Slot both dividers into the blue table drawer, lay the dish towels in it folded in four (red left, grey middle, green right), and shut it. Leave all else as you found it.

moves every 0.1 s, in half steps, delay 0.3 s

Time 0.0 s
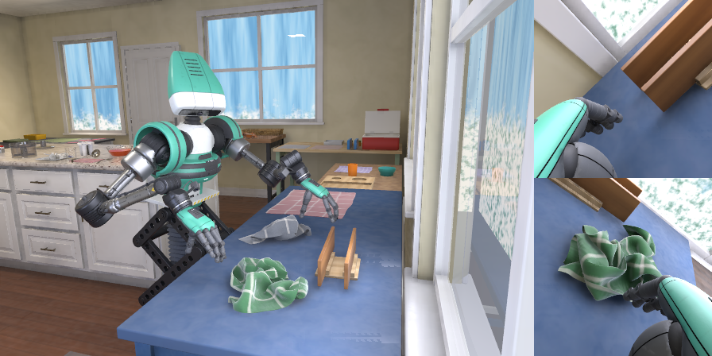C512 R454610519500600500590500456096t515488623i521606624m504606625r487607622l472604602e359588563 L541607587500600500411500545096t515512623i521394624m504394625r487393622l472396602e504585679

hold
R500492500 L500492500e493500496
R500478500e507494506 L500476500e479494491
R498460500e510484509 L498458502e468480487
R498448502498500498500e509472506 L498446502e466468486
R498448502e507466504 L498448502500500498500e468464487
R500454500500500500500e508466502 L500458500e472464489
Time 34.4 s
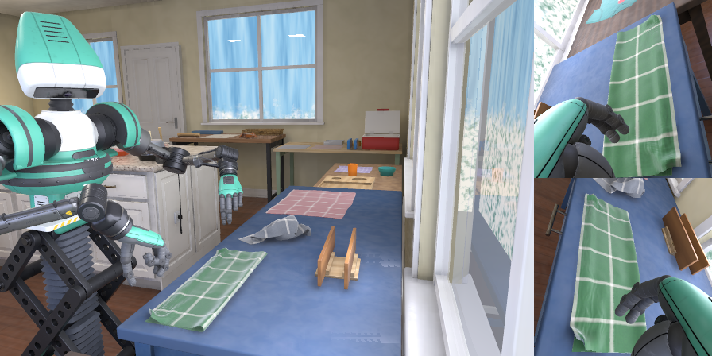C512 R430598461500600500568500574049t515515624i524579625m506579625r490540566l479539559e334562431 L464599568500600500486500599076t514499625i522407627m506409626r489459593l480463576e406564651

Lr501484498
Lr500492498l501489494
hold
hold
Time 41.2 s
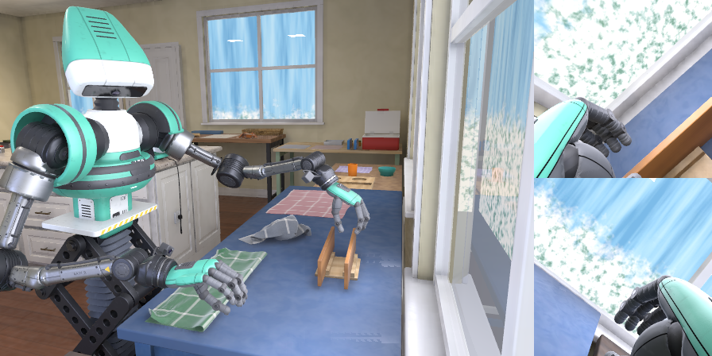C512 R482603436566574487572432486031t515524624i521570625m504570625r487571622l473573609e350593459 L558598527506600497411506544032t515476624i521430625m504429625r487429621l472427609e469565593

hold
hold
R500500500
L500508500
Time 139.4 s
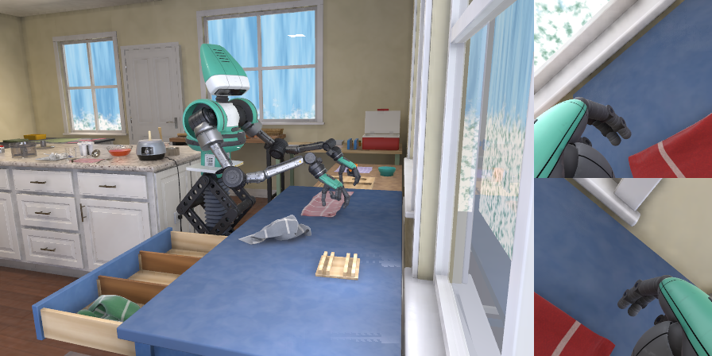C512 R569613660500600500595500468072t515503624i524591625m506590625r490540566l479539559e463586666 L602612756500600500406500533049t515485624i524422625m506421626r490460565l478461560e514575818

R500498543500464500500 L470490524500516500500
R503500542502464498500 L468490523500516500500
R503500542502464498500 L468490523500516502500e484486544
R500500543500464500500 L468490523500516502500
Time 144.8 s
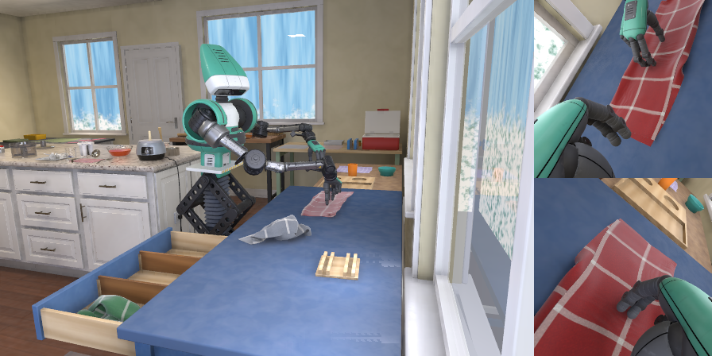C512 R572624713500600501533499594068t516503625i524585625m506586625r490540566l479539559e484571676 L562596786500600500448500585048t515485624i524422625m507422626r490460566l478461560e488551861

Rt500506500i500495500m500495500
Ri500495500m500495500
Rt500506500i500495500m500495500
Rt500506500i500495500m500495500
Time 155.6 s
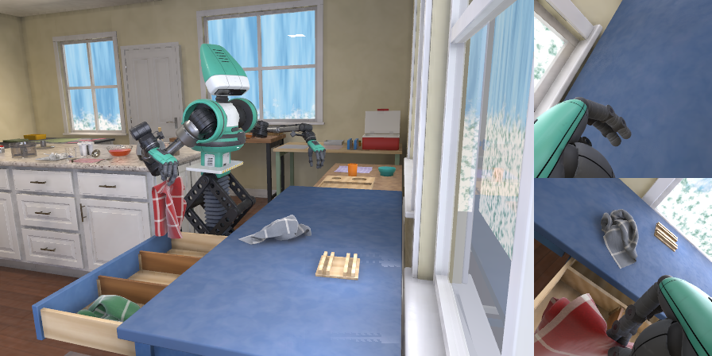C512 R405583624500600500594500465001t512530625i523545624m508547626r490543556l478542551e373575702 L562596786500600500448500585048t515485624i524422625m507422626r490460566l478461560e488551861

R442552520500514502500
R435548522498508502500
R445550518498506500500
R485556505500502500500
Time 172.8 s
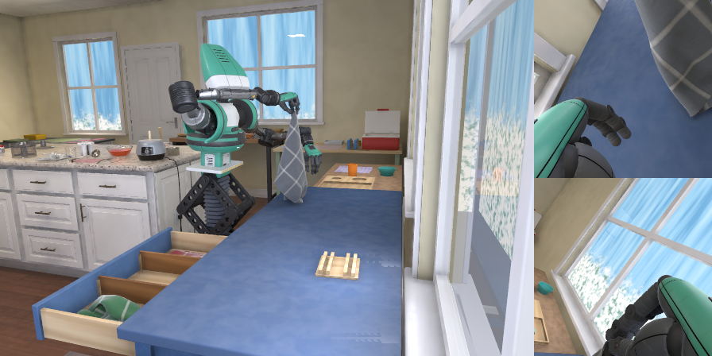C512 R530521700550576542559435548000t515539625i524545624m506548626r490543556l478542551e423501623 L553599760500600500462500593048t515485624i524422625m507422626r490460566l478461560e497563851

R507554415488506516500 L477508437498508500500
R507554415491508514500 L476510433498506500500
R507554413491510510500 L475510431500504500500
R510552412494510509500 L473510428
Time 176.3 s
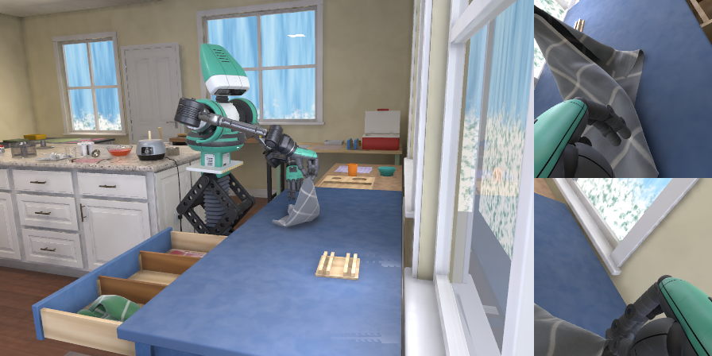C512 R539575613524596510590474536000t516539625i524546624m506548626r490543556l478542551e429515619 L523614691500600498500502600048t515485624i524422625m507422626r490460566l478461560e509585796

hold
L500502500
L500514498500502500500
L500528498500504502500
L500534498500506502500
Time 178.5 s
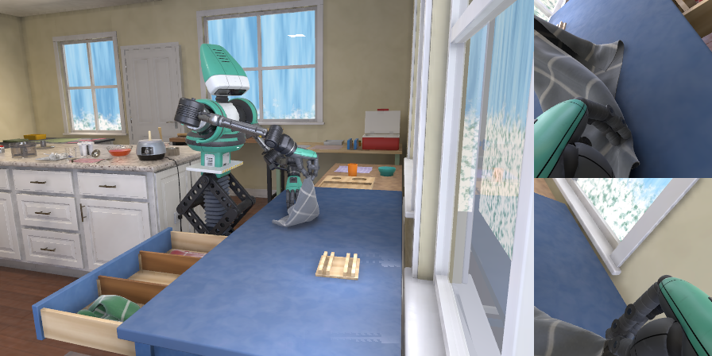C512 R539575613524596510590474536000t516539625i524546624m506548626r490543556l478542551e429515619 L523625690500600498507502600047t515484624i524422625m507422625r490460566l478461560e507586796

L500506502t500496500i500505500m500505500
Lt500496500i500505500m500505500
Lt500495500i500505500m500505500
Lt500495500i500505500m500505500
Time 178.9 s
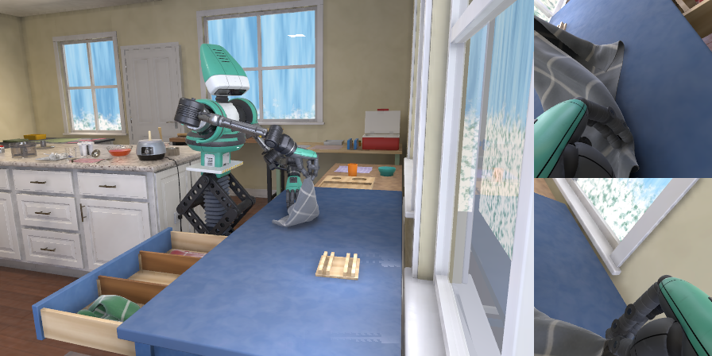C512 R539575613524596510590473536000t516539625i524546624m506548626r490543556l478542551e429515619 L523625690500600498507502600039t515481624i524428626m507427625r490460566l478461560e507586796

Lt500494500i500506500m500505500
Lt500493500i500506500m500505500
Lt500493499i500506499m500505500
Lt500492499i500506499m500505500
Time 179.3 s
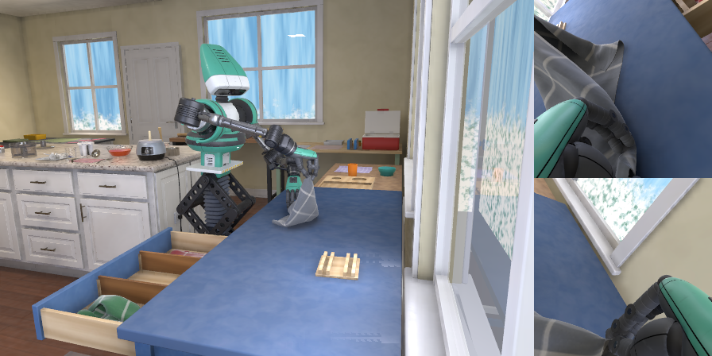C512 R539575613524596510590473536000t516539625i524546624m506548626r490543556l478542551e429515619 L523625690500600498507502600030t515479625i524434626m506433625r490460566l478461560e507586796

Lt500492499i500506500m500505500
Lm500504500
Lt500495500i500504500m500504500
Lt500496500i500506500m500504500
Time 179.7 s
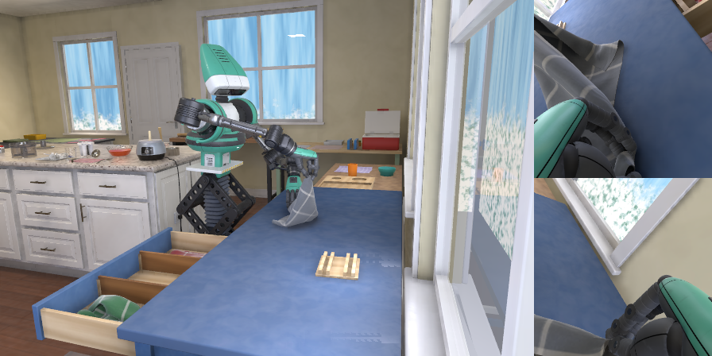C512 R539575613524596510590473536000t516539625i524546624m506548626r490543556l478542551e429515619 L523625690500600498507502600019t515474624i524440625m506438625r490460566l478461560e507586795

Lt500496500i500506500m500504500
Lt500495500i500506500m500504501
Lt500495500i499507498m500505500
Lt500494500m500505500
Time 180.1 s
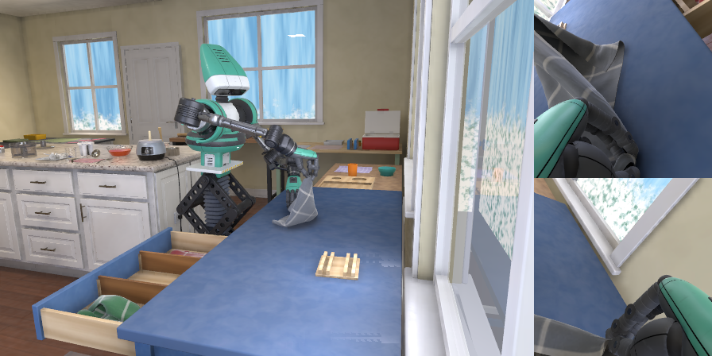C512 R539575613524596510590473536000t516539625i524546624m506548626r490543556l478542551e429515619 L523625690500600498507502600009t515468624i524445626m507443625r490460566l478461560e507586795

Lt500493500m500505500
Lt500497499m500506500
Lt501489497m499504498
Lt503473489i496512495m498512493r500500498l501499498
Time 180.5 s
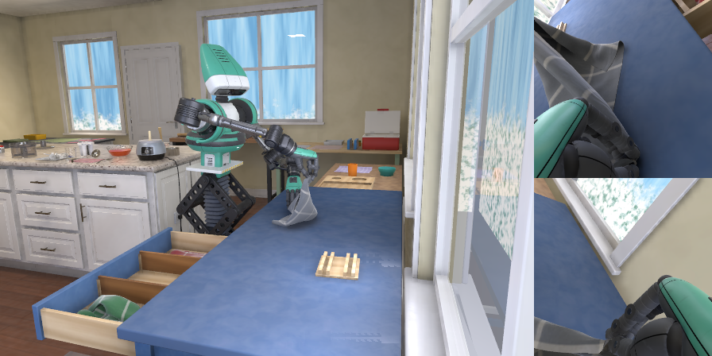C512 R538575613524596510590473536000t516539625i524546624m506548626r490543556l478542551e429515619 L523625690500600498507502600002t515466625i524450625m507447626r490460566l478461560e507586796

Lt505459480i494518492m498517489r500500497
Lt506456476i493521490m498519488l501500497
Lt506457477r500500497l501500497
Lr500500497
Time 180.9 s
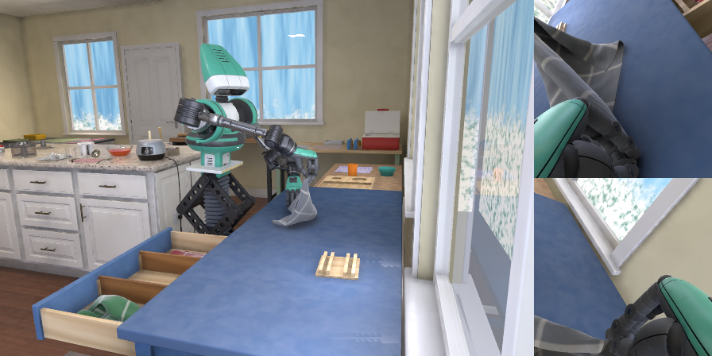C512 R538575613524596510590473536000t516539625i524546624m506548626r490543556l478542551e429515619 L523625690500600498507502600000t515465625i525450625m505450625r490460565l479461559e507586796

Ll500500498
Lr500500497l500500498
Ll500500498
Lr500499497l500499498
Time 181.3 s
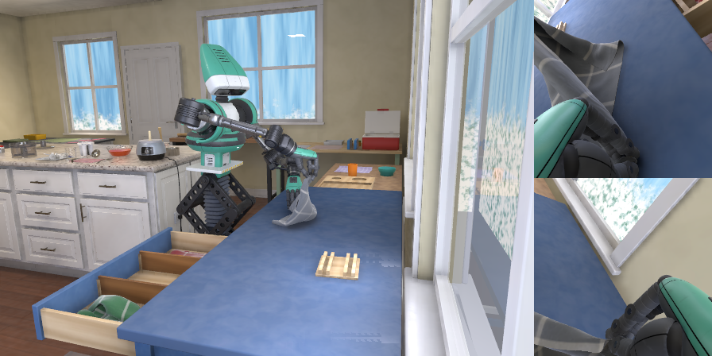C512 R539575613524596510590473536000t516539625i524546624m506548626r490543556l478542551e429515619 L523625690500600498507502600000t515464625i524450626m506452624r490460561l479461555e507586796

Ll500499498
Lr500499498l500499498
R499498504 L500500500
R498492516 L500482500r499499499l500499499
R496484528 L500462502
R494480537 L501446504r499499499
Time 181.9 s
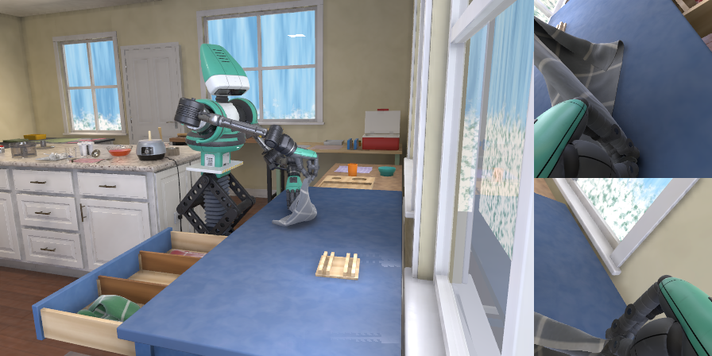C512 R539575613524596510590473536000t516539625i524546624m506548626r490543556l478542551e429515619 L523625690500600498507502600000t515464625i524450626m506452624r490459557l478459552e507586796

R490478543 L506442512r500499499
R489474549 L518440531500498500500
R490472553502496498500 L528440549500496500500
R490472555505496497500 L535440563502494500500
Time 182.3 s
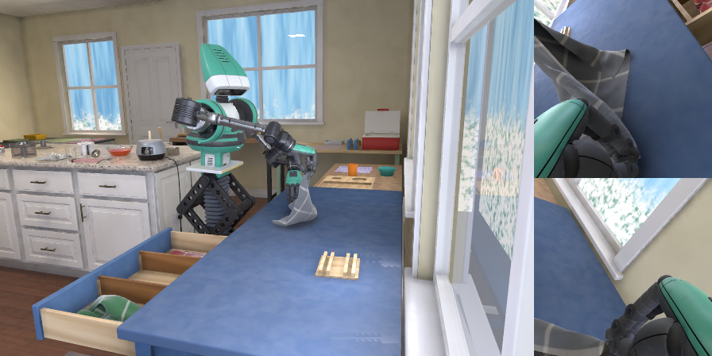C512 R538572619525596510590473536000t516539625i524546624m506548626r490543556l478542551e426514619 L523617690500600498507502600000t515464625i524450626m506452624r490458556l478459551e509585796

R489472557506496499500 L537440570502494500500
R489470557504496499500 L539442572502494500500
R489472557505496497500 L539442572502494500500
R489472557505496497500 L537442572502494500500
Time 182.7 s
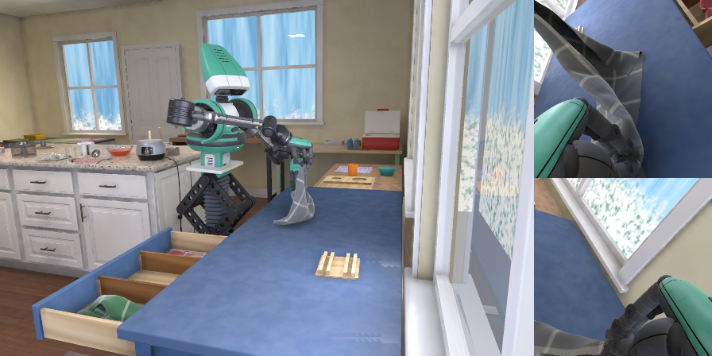C512 R535565632526596513588471537000t516539625i524546624m506548626r490543556l478542551e420515620 L530602703500600499503501600000t515464625i524450626m506452624r490457556l478458551e513580805

R487472557505496497500 L537442572502492500500
R487470557505496497500 L539442572502492500500
R489470557505496497500 L539442572502494500500
R489472557504496499500 L539442572500494500500
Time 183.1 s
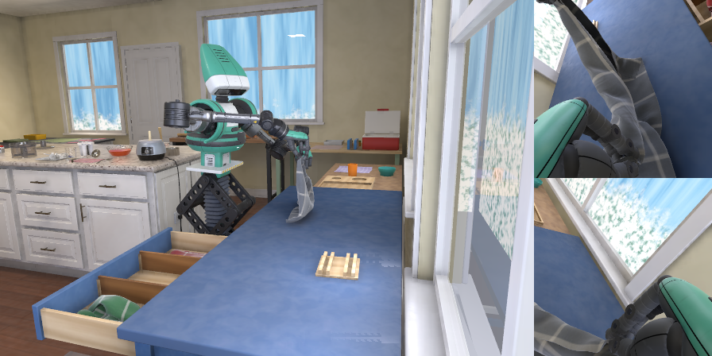C512 R533560643527595516587469538000t515539625i524546624m506548626r490543556l478542551e417517620 L537592717500600499499501600000t515464625i524450626m506452624r490457556l478458551e515576814

R489472557505494497500 L539442570500494500500
R487472557505494497500 L537442572502494502500
R484472554505496497500 L533442571502494500500
R476474550507496497500 L523446571502494500500
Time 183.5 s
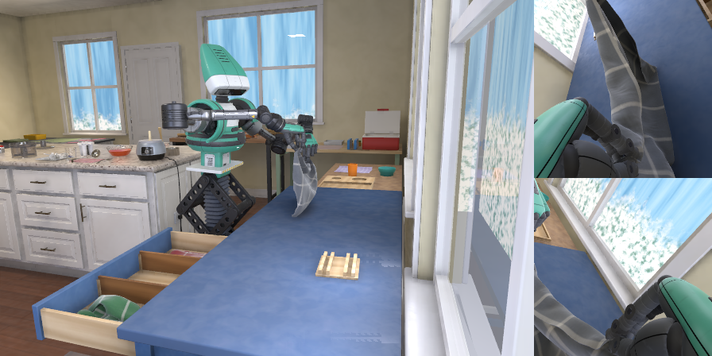C512 R531554655528594520585466540000t515539625i524546624m506548626r490543556l478542551e415518620 L545579733500600499494501600000t515464625i524450626m506452624r490457556l478458551e516570824

R467478546507496495500 L506454565502494500500
R456482539508496492500e472610506 L482466553
R448484531509496488500e471638518 L462478543
R441488524511496486500e465636535 L451486534
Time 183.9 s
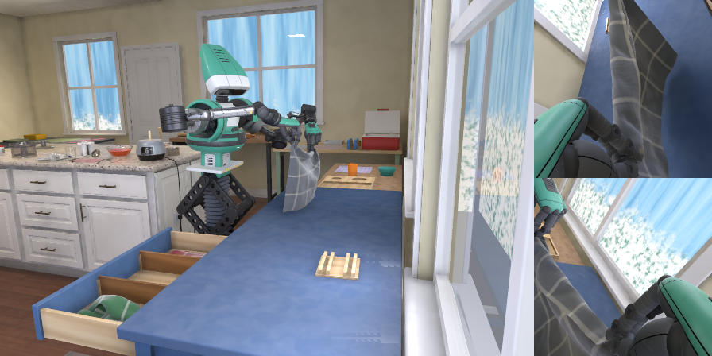C512 R526548667530592525583462541000t515539625i524545624m506548626r490543556l478542551e413520620 L551567748500600500489500599000t515464625i524450626m506452624r490457556l478458551e516563833

R440492519511496488500 L448490531
R447492515509496490500 L453488526
R460496512506498493500 L465494521
R480498506 L481498510
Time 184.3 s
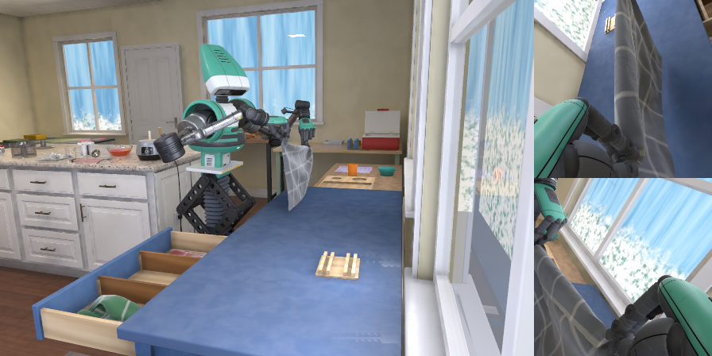C512 R515545673537587532578452540000t515539625i524545624m506548626r490543556l478542551e407547624 L543563757500600500488500599000t515464625i524450626m506452624r490457556l478458551e511560842

R496500501
hold
hold
hold
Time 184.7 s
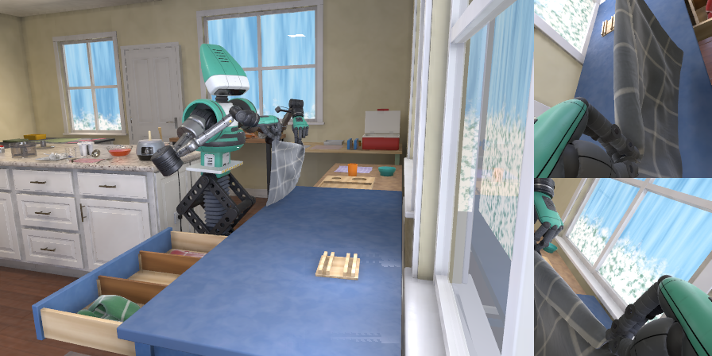C512 R509544676541584536575447539000t515539625i524545624m506548626r490543556l478542551e402561632 L536562760500600500489500599000t515464625i524450626m506452624r490457556l478458551e505558848

L500498502
R499498504
hold
hold
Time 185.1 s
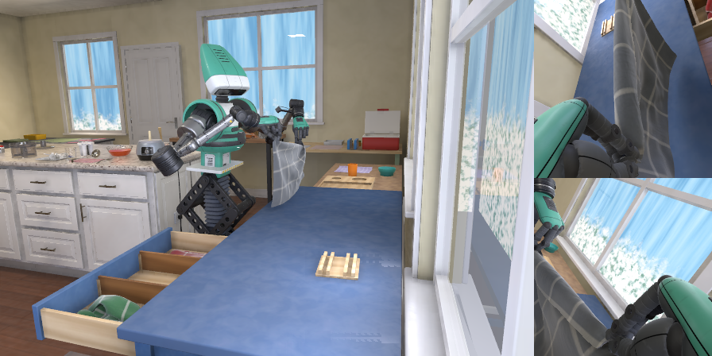C512 R509545675540584536575447539000t515539625i524545624m506548626r490543556l478542551e402560632 L537562760500600500489500599000t515464625i524450626m506452624r490457556l478458551e506558848

hold
hold
hold
hold
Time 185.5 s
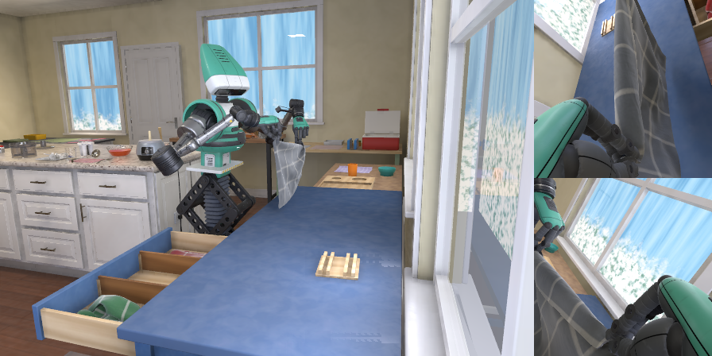C512 R509544676540584536575447539000t515539625i524545624m506548626r490543556l478542551e402560631 L537562760500600500489500599000t515464625i524450626m506452624r490457556l478458551e506558848

hold
hold
hold
hold
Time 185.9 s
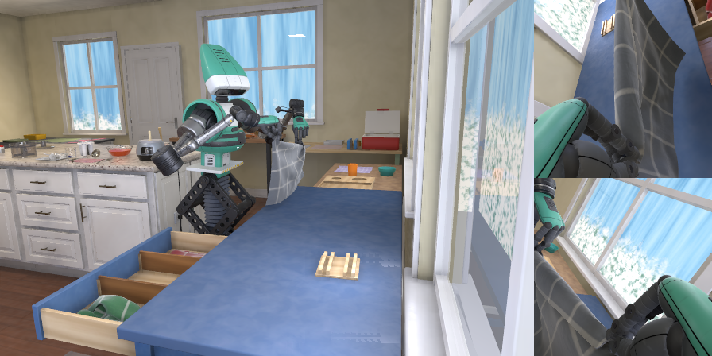C512 R509544676540584536575447539000t515539625i524545624m506548626r490543556l478542551e402560631 L537562760500600500489500599000t515464625i524450626m506452624r490457556l478458551e506558848

hold
hold
hold
hold
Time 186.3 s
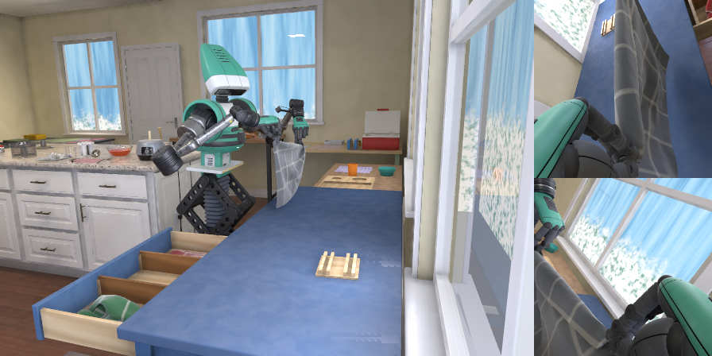C512 R509544676540584536575447539000t515539625i524545624m506548626r490543556l478542551e402560631 L537562760500600500489500599000t515464625i524450626m506452624r490457556l478458551e506558848

hold
hold
hold
hold
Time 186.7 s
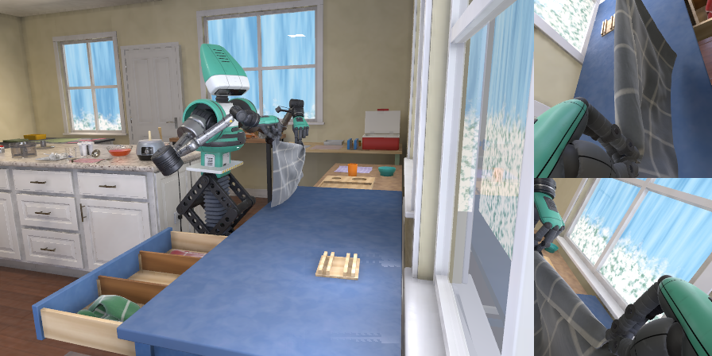C512 R509544676540584536575447539000t515539625i524545624m506548626r490543556l478542551e402560631 L537562760500600500489500599000t515464625i524450626m506452624r490457556l478458551e506558848

R516516493 L518514494
R536534488500498498500 L536532488
R554550479 L553548481
R565558476 L567556476
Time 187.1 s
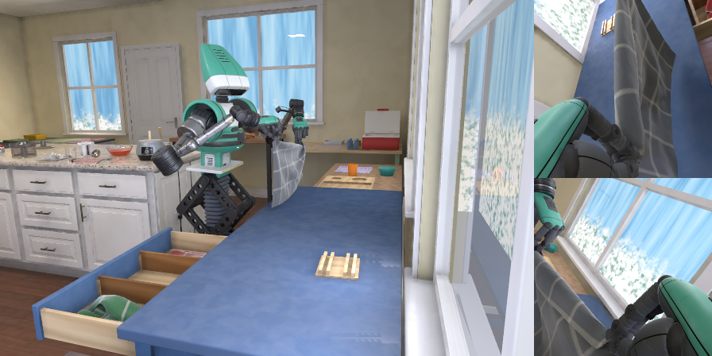C512 R509545676540584536575447539000t515539625i524545624m506548626r490543556l478542551e402560631 L537562760500600500489500599000t515464625i524450626m506452624r490457556l478458551e506558848

R569564475 L571562475
R569566475 L569566477
R567566474 L566568478
R567566474 L567568476
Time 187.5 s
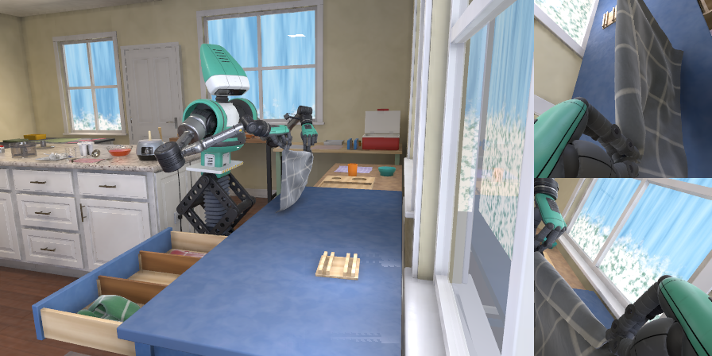C512 R521556672540584536575447540000t515539625i524545624m506548626r490543556l478542551e406556628 L549573756499600500489500599000t515464625i524450626m506452624r490457556l478458551e508562843

R569566475 L569568477
R569566477 L567568476
R564562480498502500500 L560560481
R560560481497502503500 L551552483
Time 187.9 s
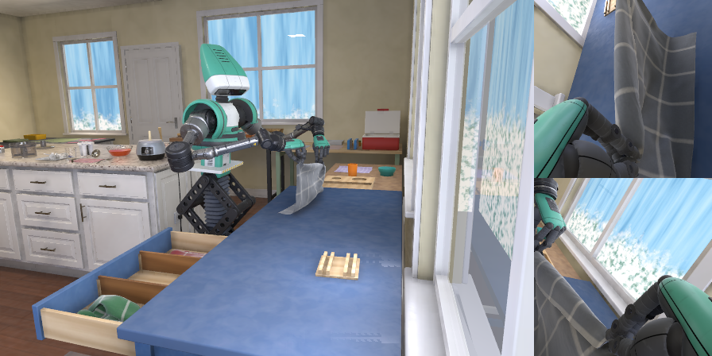C512 R535570667540584536575447540000t515539625i524545624m506548626r490543556l478542551e416556625 L564587751499600500489499599000t515464625i524450626m506452624r490457556l478458551e511567835

R555556484494502507500 L540542488
R553554485492502508500 L531536491
R551554485490504508500 L527530492
R551554485492504508500 L527530490
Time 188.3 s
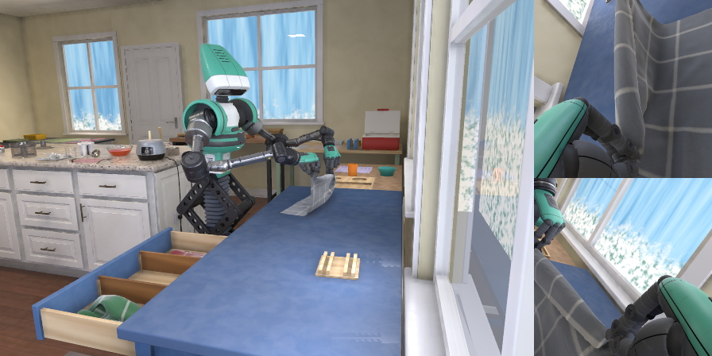C512 R549584662538585535576449541000t515539625i524545624m506548626r490543556l478542551e429567630 L576600747499600501489499599000t515464625i524450626m506452624r490457556l478458551e515570825

R551554485491504510500 L527532492
R551552483491504510500 L527530490
R551552483490504510500 L527530492
R549554484490502510500 L527532492
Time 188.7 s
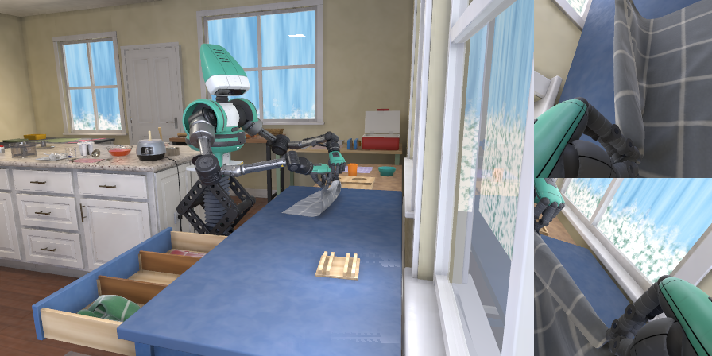C512 R560596659533590529580457542000t515539625i524545624m506548626r490543556l478542551e441571634 L582607745500600501489499599000t515464625i524450626m506452624r490457556l478458551e517571820

R549554484491502510500 L527532492
R551554485491504510500 L527530490
R551554485492504508500 L527530490
R549552484490504508500 L525530491
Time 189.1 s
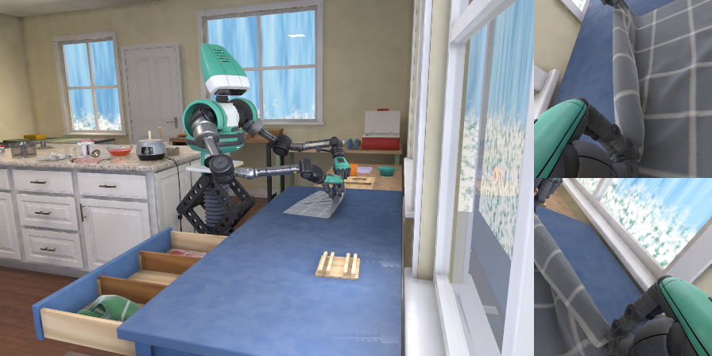C512 R571608655526594523584466543000t515539625i524545624m506548626r490543556l478542551e454572639 L588614743500600500489500599000t515464625i524450626m506452624r490457556l478458551e519571814

R538542488492502508500 L520524494
R527528492495502505500 L513516497
R513514495
L500500498
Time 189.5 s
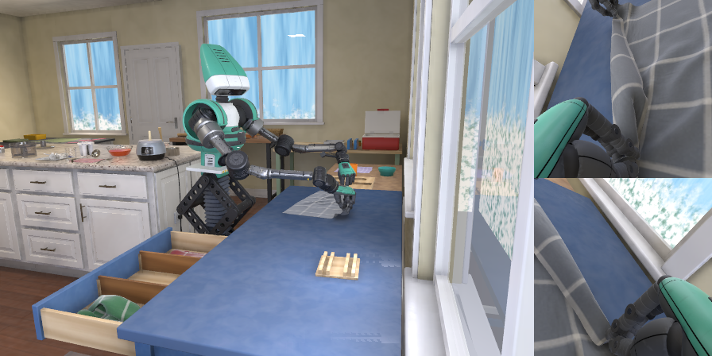C512 R581619652520597517587475543000t515540625i524546624m506548626r490543556l478542551e469569648 L594621741500600500489500599000t515464625i524450626m506452624r490457556l478458551e522570807

hold
R498500500498500502500
hold
hold
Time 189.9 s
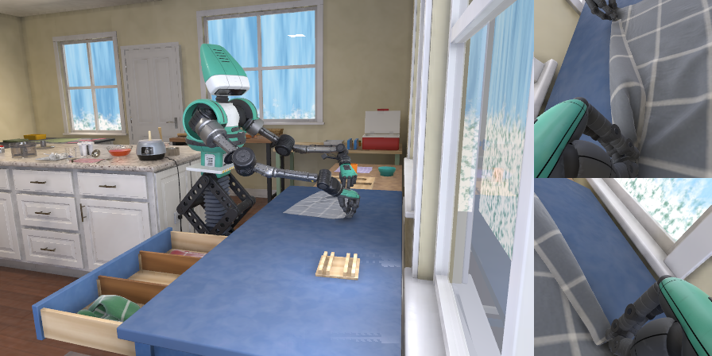C512 R584622651519597515587477543000t515540625i524546624m506548626r490543556l478542551e475567652 L595622741500600501489499599000t515464625i524450626m506452624r490457556l478458551e522570805

hold
hold
hold
R500500498
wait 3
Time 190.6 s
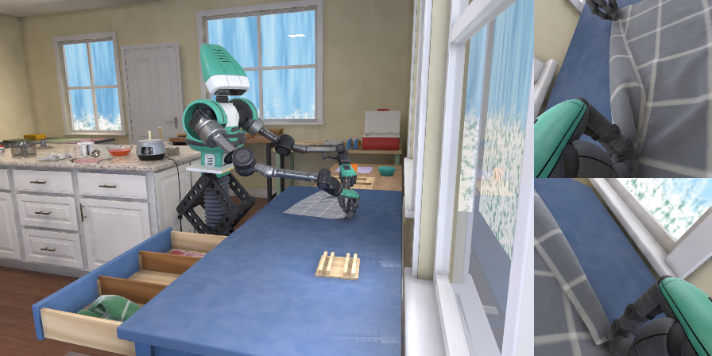C512 R584622651518597514587478543000t515540625i524546624m506548626r490543556l478542551e475566652 L595622741500600501488499599000t515464625i524450626m506452624r490457556l478458551e522570805

hold
R500498500t504536481i494487493m498484489l500500501 L502498500t505463480i495518491m498513491r500500501
R502496498t501513494i500504500m500502497r500498503l501499503 L502496500t502484493i500498500m500496498r500500503l500500502
R502494498t500486500i502524503m500522500r500499505l501498507 L502494498t500511499i501480500m500482500r500502508l501503505
R502494498t499475500i501527501m500528500r500498506l500498505 L502494498t500522500i501476500m500477501r500501506l501502505
R502494498t499469501i498528499m500527500l500499503 L502494498t499529501i499477499m499474502l500501503
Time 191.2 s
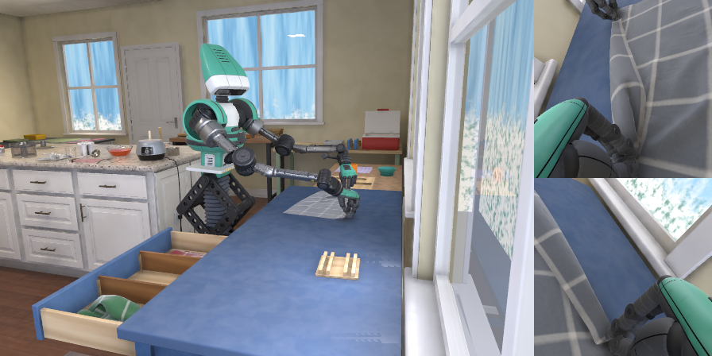C512 R584622651518597514587478543000t516540624i524546624m506549626r490543556l478542551e476566652 L595622741500600501488499599000t515463625i523449626m506451624r490457556l478458551e522569805

R502492500t499482500i498515499m500513500r500500502l500500502 L500494500t500517501i499486499m500484501r500500502l500500502
R502488500t500495500i498506500r500500502 L500490500t500505500i499495499m500493500r500500502l500500502
R500480500m500499500r500500502 L500480500r500500502
R498458502i500499500r500500502l501500501 L498458502r500500502l500500502
